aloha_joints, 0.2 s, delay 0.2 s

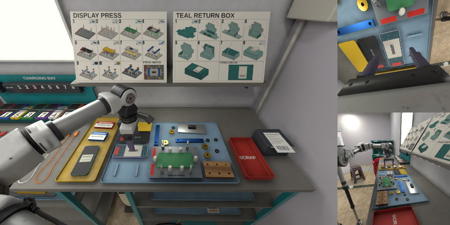R joints -80 102 83 116 76 91 53, 645 150 107, 0 0 -100, -100 -1 0, 82. Torso joints 638. Base. Head 0 38. Camera 256 0 563, 79 0 -62, 0 -100 0
[-1.391, 1.779, 1.452, 2.022, 1.331, 1.584, 0.920, 0.75, 0.638, 0.000, 0.000, 0.000, 0.001, 0.665]

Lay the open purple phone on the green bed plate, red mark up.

[-1.411, 1.729, 1.530, 1.980, 1.415, 1.545, 0.994, 0.75, 0.638, 0.000, 0.000, 0.000, 0.002, 0.664]
